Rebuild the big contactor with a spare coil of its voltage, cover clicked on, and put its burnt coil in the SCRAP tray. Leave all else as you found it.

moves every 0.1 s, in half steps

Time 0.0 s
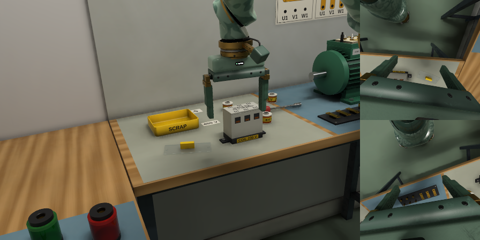C522 R634561451500600501402501482110e702501473 L528565418501600500402501482110e531470358

hold
B501501501
B505505503
R500500500 L500500500 B510510506
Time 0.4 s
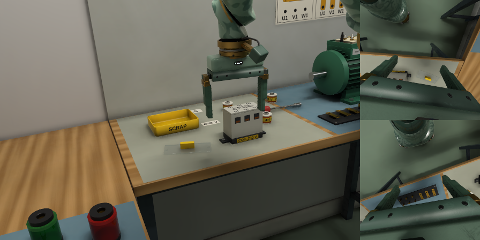C522 R632561452500600501402500481110e701501474 L526565418500600501402500482110e530470358

B514514509
B518518512
B521522515
B524525516
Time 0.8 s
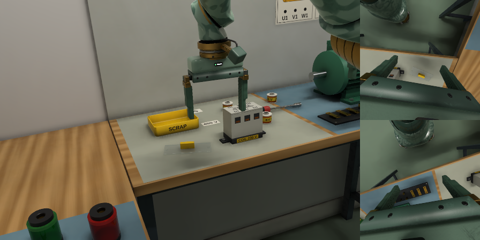C522 R620561457500600501403500477110e689501481 L515565420500600500402501478110e522470360

B526527518
B527527518
B527528518
R501498498 L501498498 B527527518
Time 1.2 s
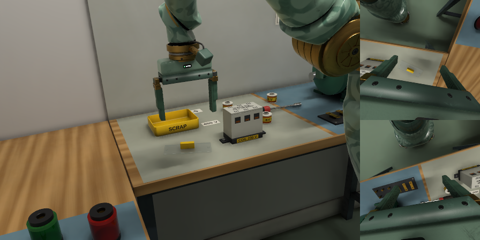C522 R603561464500600501404501473110e669501492 L501565422501600500404501474110e509470362

B525525517
B523523515
B519520513
B515516510
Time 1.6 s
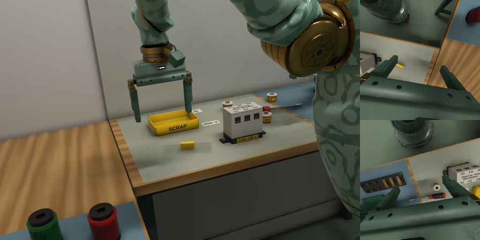C522 R586561470501600501405501468110e652501501 L485565423501600500405501469110e498470363

B511511507
B506506504
hold
hold
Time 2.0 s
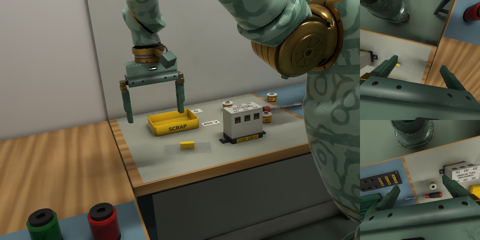C522 R582561471501600501406501467110e646501503 L482565423501600500405501468110e494470363

hold
hold
hold
hold
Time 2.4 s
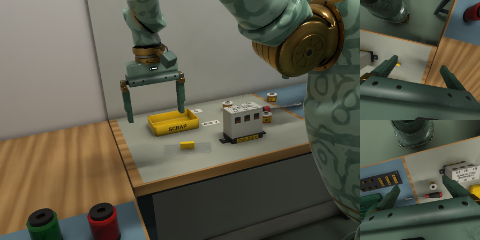C522 R582561471500600501406501467110e646501503 L482565423501600500405501468110e494470363

L500500497
L497502498502502497500
L491504498507506495500e488528473
L490506497508508493500e481542462
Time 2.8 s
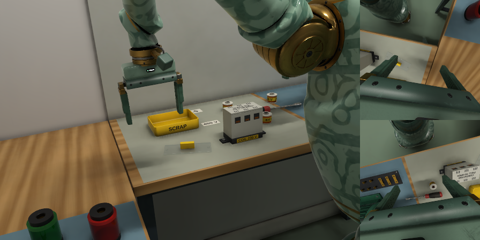C522 R583561471500600501406501467110e646501503 L481566422503600503404504471110e493472361

L490510497509510492500e477552461
L490516500510514490500e474562462
L491524505511520489500e472572465
L494528511511526489500e468584472
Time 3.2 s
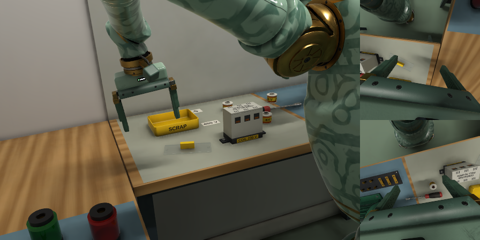C522 R583561471500600501406501467110e646501503 L479570423512599510402513483110e488485353

L498532519511532489500e464592481
L502534530513538490500e461596497
L509536540513544490500e460596512
L512532550512548491500e461592527
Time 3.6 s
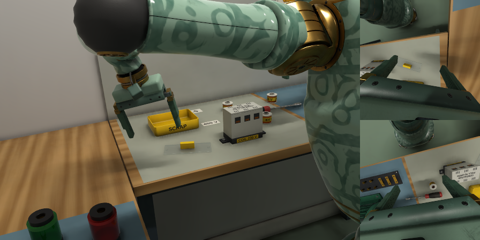C522 R583561471500600501406501467110e646501503 L480577430523596514403521514110e480505352

L514528560511554496500e460586547
L515520565510558503500e463572560
L514512570509560507500e465552570
L510502571507560511500
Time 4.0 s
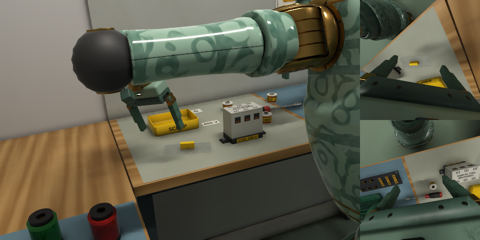C522 R583561471500600501406501467110e646501503 L483581444526596510418517554110e472520364

L507492569504558514500
L502484565504556518500e480514581
L499478560504552521500e486494576
L492470555503546522500e491476572
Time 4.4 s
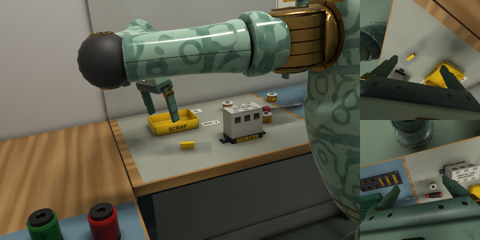C522 R582561471500600501406501467110e646501503 L483577457516599504444506582110e468523381

L490468545500538523500e496474560
L490468538498534522500e499476550
L491472528499526517500e501480541
L492478519499518512500e502482527
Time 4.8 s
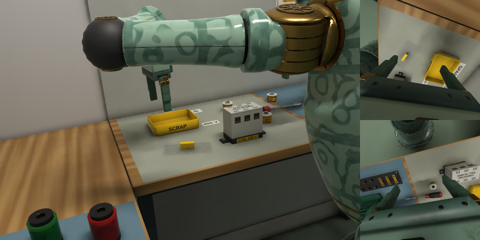C522 R583561471500600501406501467110e646501503 L481571465503600500463501593110e468518392

L493486512498512509500
L498492506
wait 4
L501498498
L502498497
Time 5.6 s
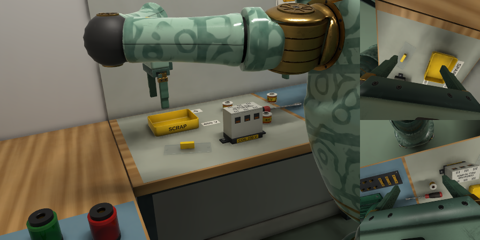C522 R583561471500600501406501467110e646501503 L480570466500600500467500594110e468517394

hold
hold
hold
R480504497500514500475 L500500500500500500460
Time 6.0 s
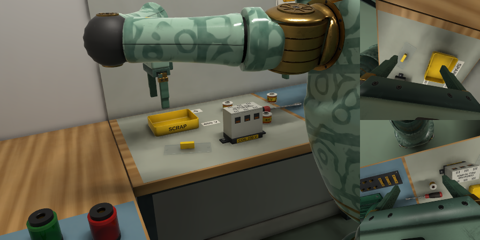C522 R582561471500600501405501468109e646501503 L480570466500600500467500594110e468517394

R460508496500530500500 L500500500500500500460
R445510495500550500500 L498500499500500500461
R438512494500566500500
R437512493499574502500
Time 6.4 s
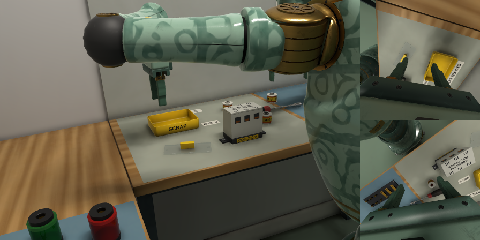C522 R570564470501600501400501507085e636504501 L480570466500600500467500594060e468517394

R438512494499576502500
R437512496500578500500
R435512495500578500500e445528479
R437512493502576501500e445532477
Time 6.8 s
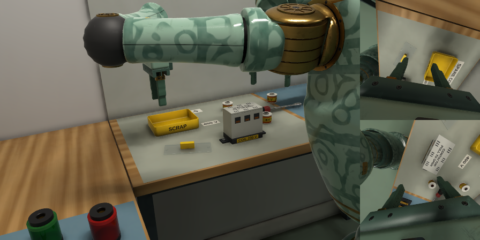C522 R557567470501600500419501559085e625508497 L480570466500600500467500594060e468517394

R438514494502574501500e449528475
R438514494500572500500
R438518494499566502500
R447528496500552503500
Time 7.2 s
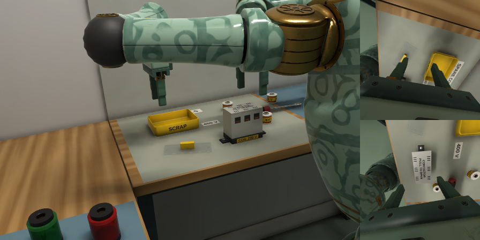C522 R544570469501600500457500590085e614514491 L480570466500600500467500594060e468517394

R457540497502534501500
R474550497502516501500
R486556499
R494560501
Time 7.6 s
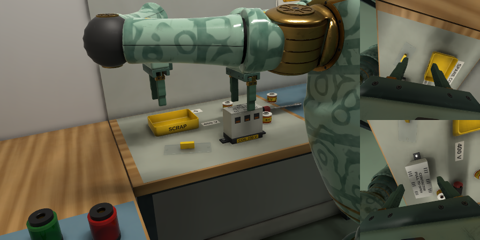C522 R539581469500600500467500595085e608520487 L480570466500600500467500594060e468517394

R500558500
R501550498
R501540498
R500524500500500500500
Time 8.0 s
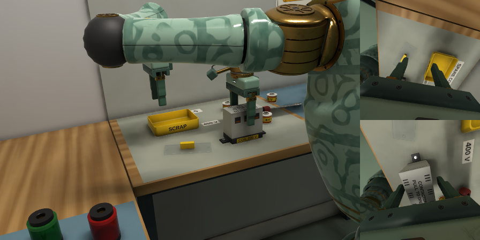C522 R539591469500600500467500594085e608527487 L480570466500600500467500594060e468517394

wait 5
R501498498
hold
hold
hold
R502498501500500500460
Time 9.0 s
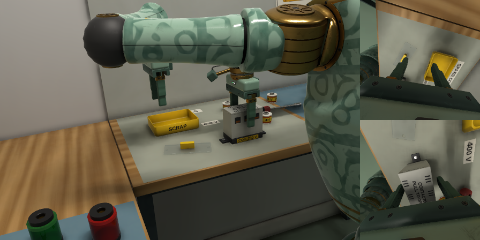C522 R539592469500600500467500594085e608528487 L480570466500600500467500594060e468517394

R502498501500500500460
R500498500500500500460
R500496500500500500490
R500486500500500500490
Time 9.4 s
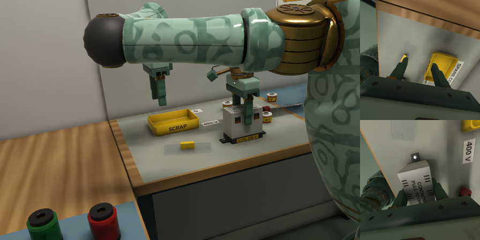C522 R539592469500600500467500594054e608528487 L480570466500600500467500594060e468517394

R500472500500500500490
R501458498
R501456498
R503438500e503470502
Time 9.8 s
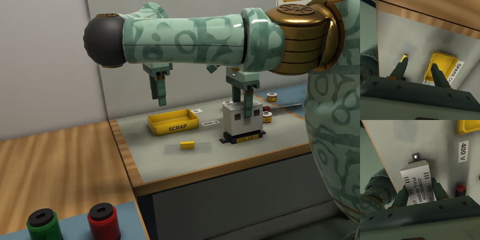C522 R539585469500600500467500594054e608523487 L480570466500600500467500594060e468517394

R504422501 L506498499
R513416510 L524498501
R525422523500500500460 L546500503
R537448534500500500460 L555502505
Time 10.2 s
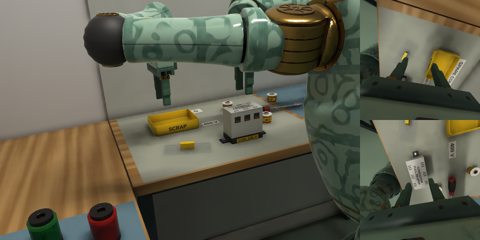C522 R541568471500600500467500594039e611513489 L485570466500600500466500594060e468517395

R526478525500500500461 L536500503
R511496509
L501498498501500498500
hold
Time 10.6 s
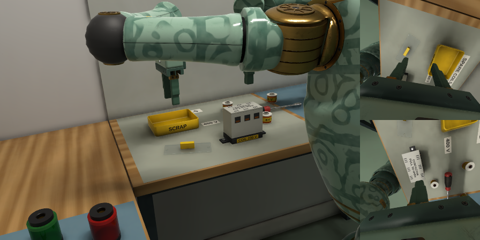C522 R545565474500600500467500594000e615512491 L489570466500600500467500594060e468516397

hold
R495516493500500500540
R486534486500500500540
R480552480500500500540
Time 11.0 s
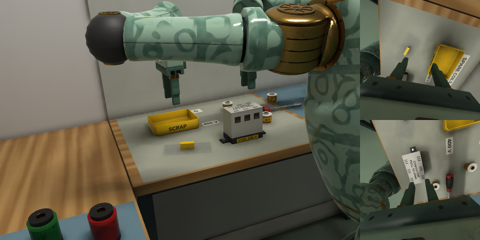C522 R544569473500600500467500594040e613514491 L489570466500600500467500594060e468516397

R479558478500500500540
R482560484500500500533
R487556487
R495552493
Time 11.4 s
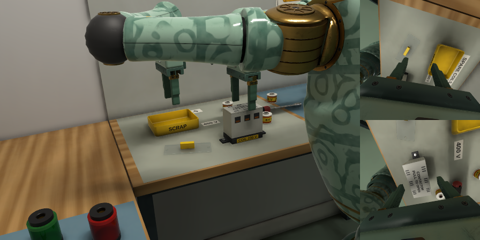C522 R540581470501600500467500594085e609521488 L489570466500600500467500594060e468516397

R498548499
R500542500
R501534498
R501518498
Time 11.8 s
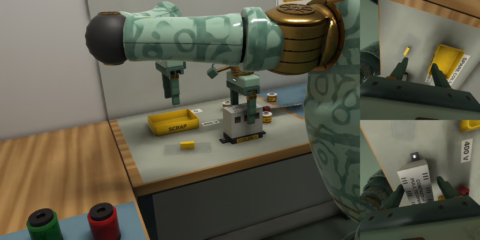C522 R539591469500600500467500594085e609527487 L489570466500600500467500594060e468516397

hold
R500498500
hold
R500500500500500500460
R501498498500500500460
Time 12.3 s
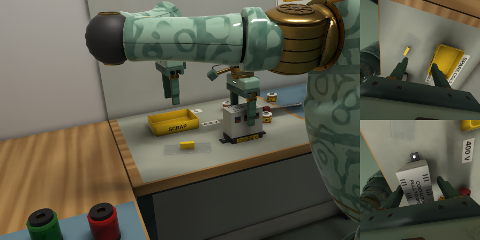C522 R539591470500600500467500594081e608527487 L489570466500600500467500594060e468516397

R501498498500500500460
R500498500500500500460
R500498500500500500490
R500488500500500500490
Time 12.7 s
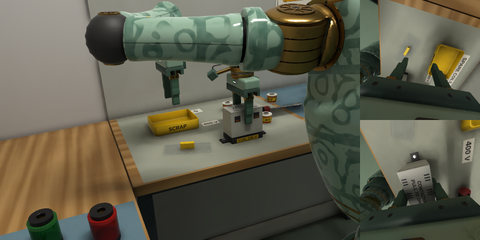C522 R539591469500600500467500594054e608527487 L489570466500600500467500594060e468516397

R500474500499500502490
R503462500
R503456500500500500500
R501438498e500468500
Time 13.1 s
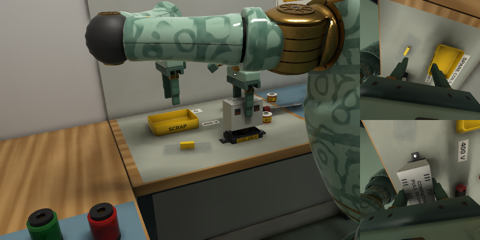C522 R540585470500600500467500594054e609523488 L489570466500600500467500594060e468516397

R503422500
R513416510
R527422524 L506498499
R548444546 L524500501
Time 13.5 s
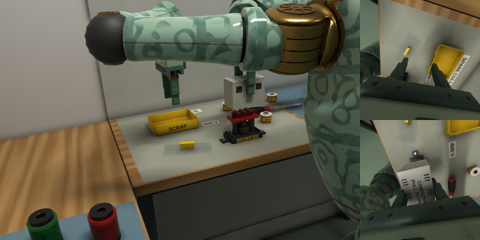C522 R541570471500600500467500594054e612513490 L489570466500600500467500594060e468516397

R568466566 L546500503
R579480575 L573502507
R580482576 L593502508
R580482576 L603502508
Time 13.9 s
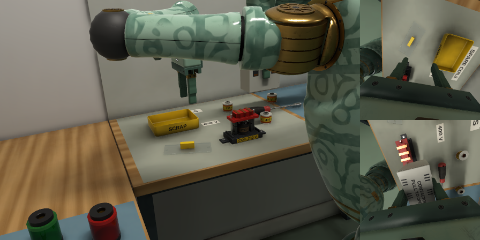C522 R557563486499600500467500594054e628509499 L503571467500600500467500594060e469515403

R579482575e583490530 L606502507
R579484575e583492524 L608504509
R580484576503500500500e579492519 L606504507
R579482578 L601506508500502500500
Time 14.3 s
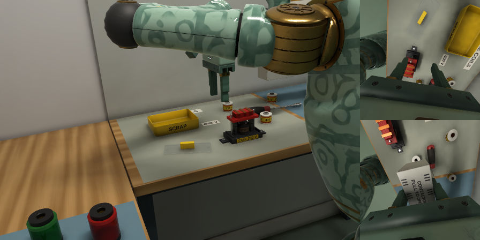C522 R574559502500600500467500594054e646507504 L526572469500600500466500594060e474512418

R579482575 L592512506
R579482575 L562522503
R579482575 L530530501501500498500
R573480573 L508522499
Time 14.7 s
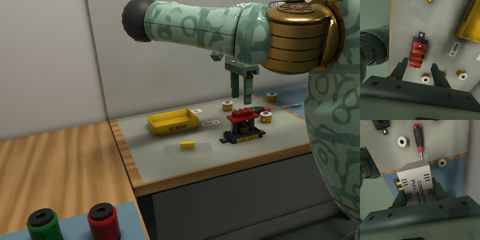C522 R591556518500600500467500594054e662505505 L539576470499600500467500594060e479512430

R566482565
R553486552
R538492535
R519494518
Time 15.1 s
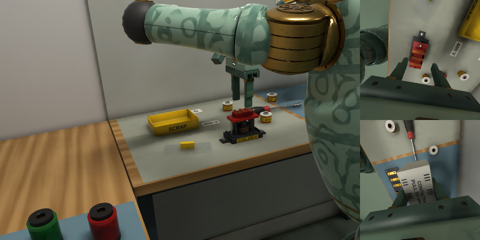C522 R603553529500600500467500594054e670503504 L539577470500600500467500594060e479513430

R506496505500500500500
hold
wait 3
R500498497
R498498496
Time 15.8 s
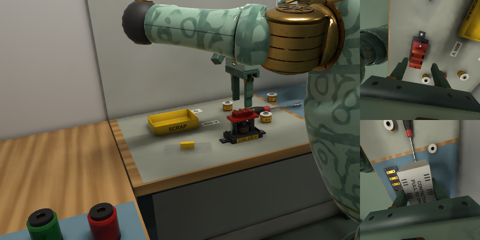C522 R603553530500600500467500594054e671503504 L539577470500600500467500594060e479513430

hold
hold
hold
L502514491
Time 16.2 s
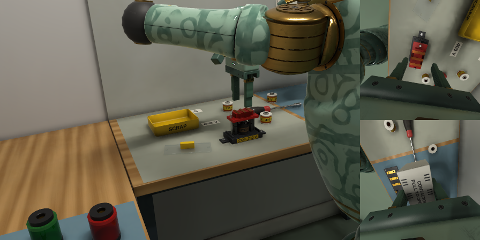C522 R603553529500600500467500594054e670503504 L539577470500600500467500594060e479513430

L501530486500502500500
L501544486
L499548492
L501542496
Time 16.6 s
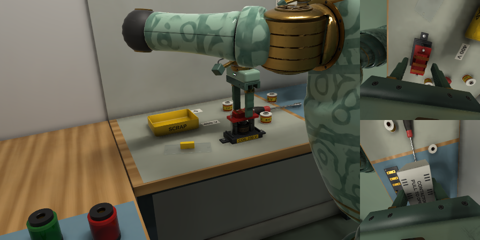C522 R603553529500600500467500594054e670503504 L539586467500600500468500595060e479518430

L501532498
L501518498
hold
hold
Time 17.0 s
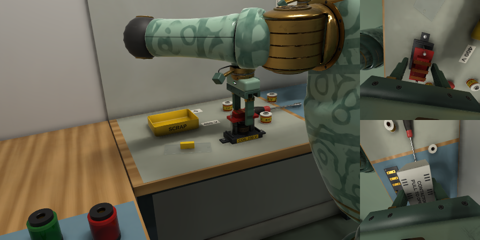C522 R603553529500600500467500594054e670503504 L539590467500600500468500595060e479521430

hold
L500498500500500500474
hold
hold
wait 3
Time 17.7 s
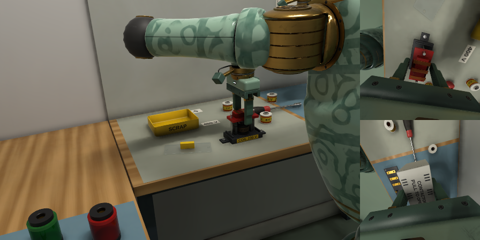C522 R603553529500600500467500594054e670503504 L539590467500600500468500595040e479521430

hold
hold
L501488498
L501466498
L501444498
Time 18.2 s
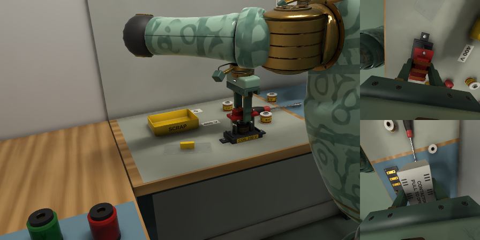C522 R603553529500600500467500594054e670503504 L539589467500600500468500595039e479519430

R501498498 L503432500
L519436502
L549450506
L579472506
